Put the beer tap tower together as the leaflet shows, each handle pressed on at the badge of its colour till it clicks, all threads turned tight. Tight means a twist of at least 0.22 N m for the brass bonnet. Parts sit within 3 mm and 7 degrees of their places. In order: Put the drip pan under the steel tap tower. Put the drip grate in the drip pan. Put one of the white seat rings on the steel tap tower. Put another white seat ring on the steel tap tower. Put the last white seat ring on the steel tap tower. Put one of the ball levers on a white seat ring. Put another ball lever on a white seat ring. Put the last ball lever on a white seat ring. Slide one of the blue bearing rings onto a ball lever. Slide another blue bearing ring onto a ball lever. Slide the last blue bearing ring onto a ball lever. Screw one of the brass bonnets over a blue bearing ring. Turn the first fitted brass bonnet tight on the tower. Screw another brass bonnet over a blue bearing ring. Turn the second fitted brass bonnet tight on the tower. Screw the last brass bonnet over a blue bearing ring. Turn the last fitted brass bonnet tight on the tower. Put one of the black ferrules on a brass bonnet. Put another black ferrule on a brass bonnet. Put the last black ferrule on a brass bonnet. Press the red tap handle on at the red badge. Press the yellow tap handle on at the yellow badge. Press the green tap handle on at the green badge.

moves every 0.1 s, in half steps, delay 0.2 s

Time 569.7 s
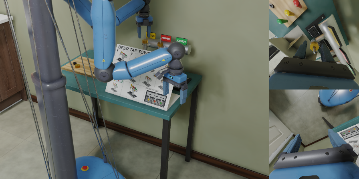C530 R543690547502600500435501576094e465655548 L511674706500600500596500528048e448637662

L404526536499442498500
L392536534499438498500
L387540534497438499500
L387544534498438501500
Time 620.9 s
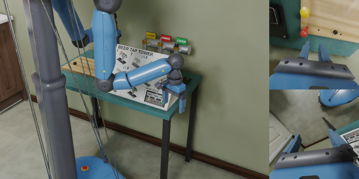C530 R543702547502600500435501576094e466668548 L464706737508599514412500548033e420661661

L435552526490500507500
L450542520493500504500
L460536518495500503500
L466532512497500504500
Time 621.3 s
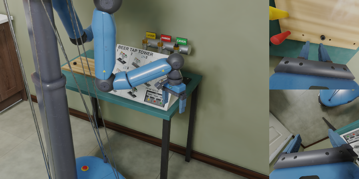C530 R543702547502600500435501576094e466668548 L445721745502600504413500549033e416659668

L478524509497500504500
L487518504
L493510504
L498506501
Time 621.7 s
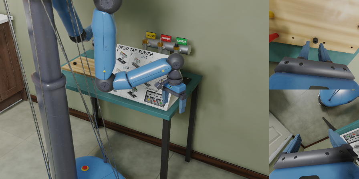C530 R543702547502600500435501576094e466668548 L437729748500600500413500549033e415657672

hold
hold
hold
L500510500
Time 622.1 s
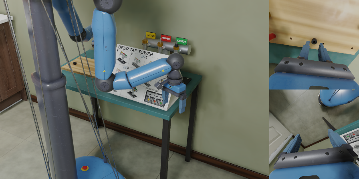C530 R543702547502600500435501576094e466668548 L436730749500600500413500549033e415657673

L501522502
L499530503
L499536503
L500534500
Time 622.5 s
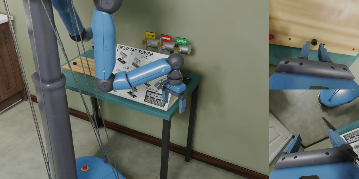C530 R543702547502600500435501576094e466668548 L437733749500600500413500549033e415656674

L500524500500500500467
L499512498
hold
L500500500
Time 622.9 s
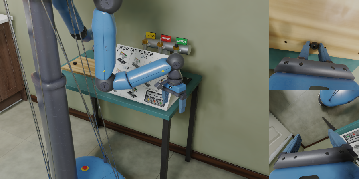C530 R543702547502600500435501576094e466668548 L436740749500600500413500549033e416654676

hold
hold
hold
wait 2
R500498500
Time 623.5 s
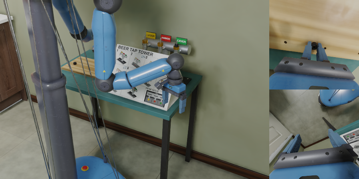C530 R543702547502600500435501576094e466668548 L436740749500600500413500549022e416654677

R500490500e500490500 L500490500e499490498
R500474500e500472500 L500472500e499474498
R500458500e500460500 L500458500e499462498
R499452498e503458501 L499452498e498460496
R499452498e503460501 L499452498e498462496
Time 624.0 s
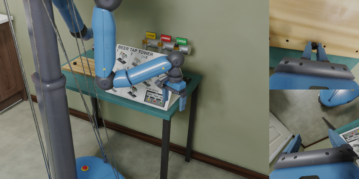C530 R543698547502600500435501576094e466665548 L437736749500600500413500549022e416652676

R500462500e500460500 L500462500e500460500
R500478500e496466500 L500478500e502462504
hold
hold
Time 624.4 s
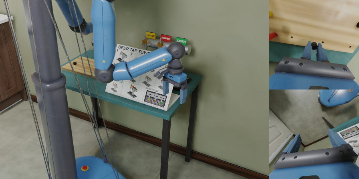C530 R543689547502600500435501576094e466656548 L436727749500600500413500549022e416643676

hold
hold
hold
L513488494502500499500
L527476487
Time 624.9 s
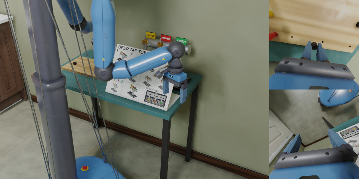C530 R543688547502600500435501576094e465654548 L436727749500600500413500549022e416641676

L542464477502500499500
L558452469504500498500
L573442462505500497500
L580434458504502496500
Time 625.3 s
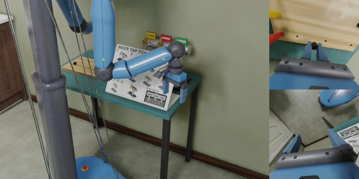C530 R542688547502600500435501576094e465654548 L442722746501600501413500549022e417643672

L585428456504502496500
L586428457504500496500
L585430456505500497500
L585430456505500497500
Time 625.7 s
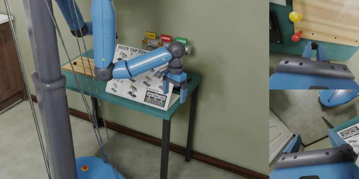C530 R543688547502600500435501576094e465654548 L459708737503600506413500550022e420647663

L586430457504500496500
L582432459503500496500
L569440464503502496500
L557452472503502496500
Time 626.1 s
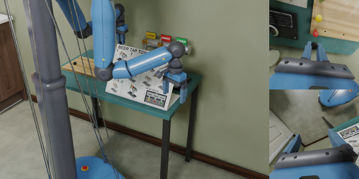C530 R543688547502600500435501576094e465654548 L475694729505599510413499550022e426646660

L541466480504500498500
L529476486
L525478488
L530474485
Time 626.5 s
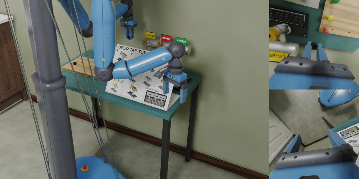C530 R543688547502600500435501576094e465654548 L491681721507599513414500550022e432645659

L542462477
L557450467498500501500
L573444457495498503500
L583446448495498503500
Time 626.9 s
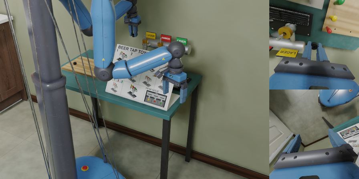C530 R542688547502600500435501576094e465654548 L498675717507599513413500550022e437643660

L590458438493500504500
L591474431491500504500
L585490429488500504500
L577500435490500503500
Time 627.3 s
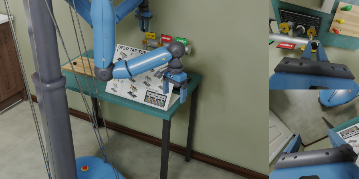C530 R543688547502600500435501576094e465654548 L515664706504599509413499549022e450635661

L559506448493500504500
L543506461495500503500
L530508474496500500500
L517508485
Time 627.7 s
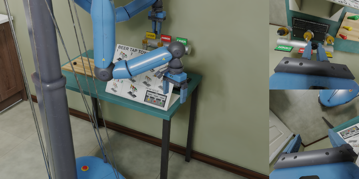C530 R543688547502600500435501576094e465654548 L532664692501600502413499549022e462627658

L506506495498500501500
L502504499
hold
hold
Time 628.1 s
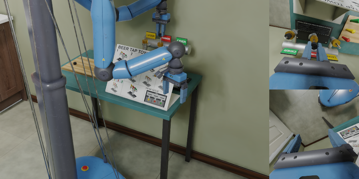C530 R543688547502600500435501576094e465654548 L537665688500600500413500549022e465624657

hold
L499506498
L500514500
L500516500
L500514500
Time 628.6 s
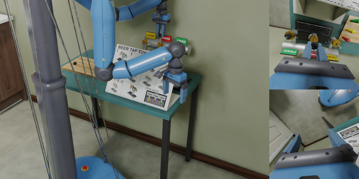C530 R543688547502600500435501576094e465654548 L537666688500600500413500549022e465624657

L500510500
hold
hold
hold
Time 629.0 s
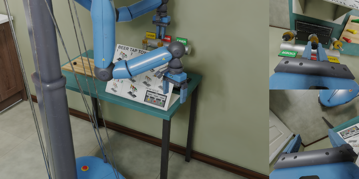C530 R543688547502600500435501576094e465654548 L537669688500600500413500549022e465625657

L499512498
L500526500
L500532500
L500530500
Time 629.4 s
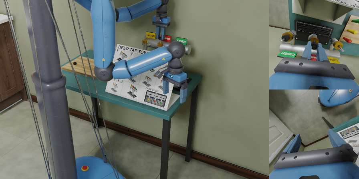C530 R543688547502600500435501576094e465654548 L537671688500600500413500549022e465625657

L500518500
hold
hold
L500498500502500499512
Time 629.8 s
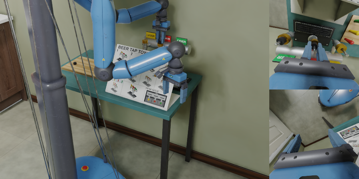C530 R543688547502600500435501576094e465654548 L537677688500600500413500549022e464626657

hold
hold
hold
hold
hold
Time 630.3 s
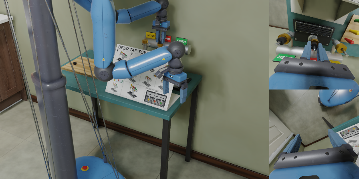C530 R543688547502600500435501576094e465654548 L537676688500600501413500549031e464626657

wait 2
L498484501
L496466502
L492452502504500498500
L488450504505500497500
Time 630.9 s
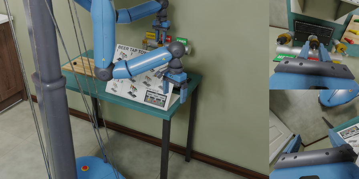C530 R543688547502600500435501576094e465654548 L537675688500600501413500549034e464626657

L476460510505500497500
L462472519506500495500
L439484530508500494500
L419494540511500495500
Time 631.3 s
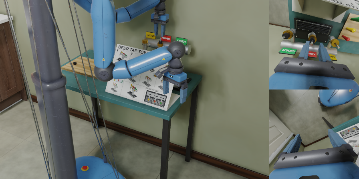C530 R543688547502600500435501576094e465654548 L535666689502600503413500549034e462628656

L403504548511500495500
L395510550513500494500
L392514551511500495500
L392518551509500496500
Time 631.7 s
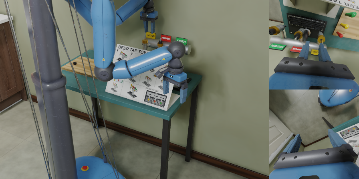C530 R543688547502600500435501576094e465654548 L518664698507599511413501549034e449638656

L393522551510500497500
L394526548508500498500
L394530548505500497500
L393536546505498497500
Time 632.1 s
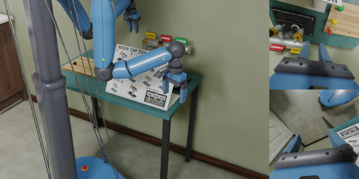C530 R543688547502600500435501576094e465654548 L494667709511598519413501549034e432647653

L396542543
L397546540501500502500
L399552539499500503500
L401558535496500504500
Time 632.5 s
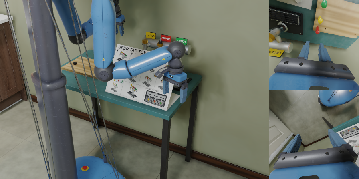C530 R543688547502600500435501576094e466654548 L471675719513597522413501549034e418651649

L403560535494500505500
L403560535493500504500
L403562535494500505500
L403562535494500505500
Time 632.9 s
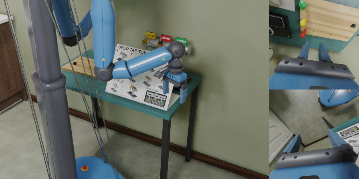C530 R543688547502600500435501576094e465654548 L449687727511598519413500549034e410653646

L404562536492500506500
L404562536492500506500
L404564536492500506500
L406564535490500507500
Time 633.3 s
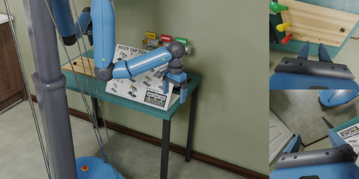C530 R543688547502600500435501576094e465654548 L427701735508599513413501549034e407652649

L410562534490500507500
L418556532492500506500
L433548527494498505500
L448540521496498504500
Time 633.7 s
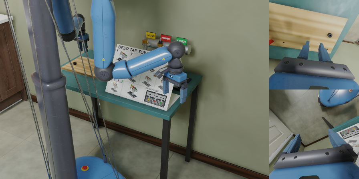C530 R543688547502600500435501576094e465654548 L407716742504600505413501550034e403650659

L459534516497500504500
L464530513497500504500
L476524510
L486518507
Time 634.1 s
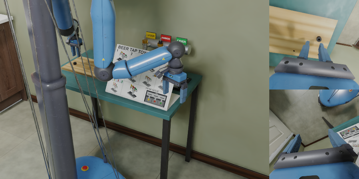C530 R543688547502600500435501576094e465654548 L394726747502600501413501549034e400646669

L495510503
L498504501
hold
hold
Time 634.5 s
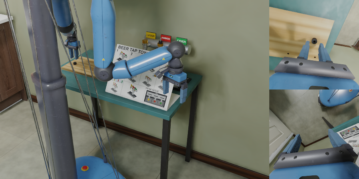C530 R543688547502600500435501576094e465654548 L390730748501600500413500549034e398643674

hold
hold
L500512500
L500524500498502501500
L500530500
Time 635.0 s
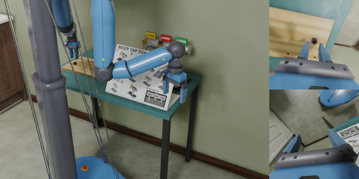C530 R543688547502600500435501576094e465654548 L390730748500600500413500549034e398643674

L500534500
L499534503
L500526500500500500467
L500512500
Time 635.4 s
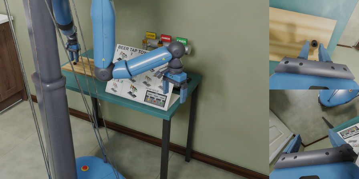C530 R543688547502600500435501576094e465654548 L390737748500600500413500550034e398641678

L500504500
hold
hold
hold
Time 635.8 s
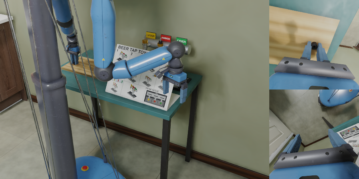C530 R543688547502600500435501576094e465654548 L390740749500600500413500550022e398638682

L507486496502500499500
L515470495504500498500
L527460491505500497500
L537456489509500496500
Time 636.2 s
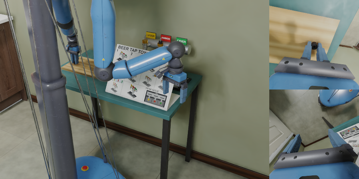C530 R543688547502600500435501576094e465654548 L391739748500600500413500550022e398640680

L549452482511500495500
L562446481513502491500
L577440475517502489500
L590432471519502488500
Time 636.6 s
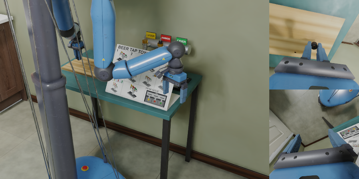C530 R543688547502600500435501576094e465654548 L400728745504600508413499550022e401647666

L597430470519502488500
L598430469519502488500
L596434468516502488500
L590438469511502490500
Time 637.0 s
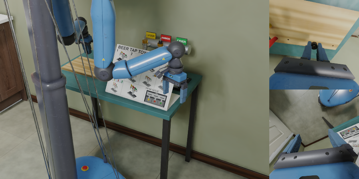C530 R543688547502600500435501576094e465654548 L417715740511597520414499551022e405652649

L577450471506500495500
L562464476
L543478483498500501500
L530484488
